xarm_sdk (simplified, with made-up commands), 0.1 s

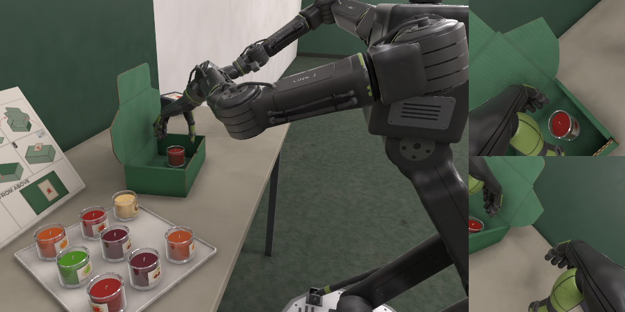R 578 -305 930, 31 13 -94, 87 37 33, 75, tips 15 2 125, 21 92 125, 4 92 125, -12 92 122, -27 91 109. L 603 -65 877, 3 1 -100, -100 4 -3, 75, tips 15 -2 125, 22 -92 126, 4 -92 126, -13 -92 121, -27 -94 107. Base. Camera 194 819 1257, 23 -88 -42, -96 -26 2
right.set_servo_cartesian([578.5, -304.7, 930.5, 160.4, 0.1, 113.2])
right.set_gripper_position(663)
right.move_thumb(14.7, 1.9, 124.8)
right.move_index(21.4, 92.0, 125.3)
right.move_middle(3.7, 91.6, 125.1)
right.move_ring(-12.5, 92.0, 121.6)
right.move_little(-27.1, 90.8, 108.6)
left.set_servo_cartesian([602.7, -65.0, 877.2, -178.2, 0.5, -92.0])
left.set_gripper_position(667)
left.move_thumb(14.8, -1.7, 124.7)
left.move_index(21.6, -92.1, 125.6)
left.move_middle(3.6, -91.8, 125.5)
left.move_ring(-12.9, -91.6, 121.4)
left.move_little(-27.4, -93.7, 107.3)
base.move(0.0, 0.0, 0.0)

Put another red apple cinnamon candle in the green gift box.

right.set_servo_cartesian([578.5, -304.2, 930.5, 160.5, 0.1, 113.2])
right.set_gripper_position(662)
right.move_thumb(14.7, 2.0, 124.8)
right.move_index(21.2, 91.6, 125.5)
right.move_middle(3.7, 91.7, 125.5)
right.move_ring(-12.4, 91.6, 121.5)
right.move_little(-27.7, 93.9, 107.3)
left.set_servo_cartesian([586.6, -16.4, 888.0, -180.5, 0.3, -91.0])
left.set_gripper_position(668)
left.move_thumb(14.9, -1.9, 124.7)
left.move_index(21.5, -92.3, 125.6)
left.move_middle(3.6, -91.7, 125.5)
left.move_ring(-12.9, -91.9, 121.4)
left.move_little(-27.4, -93.9, 107.2)
base.move(0.0, -0.2, 0.0)
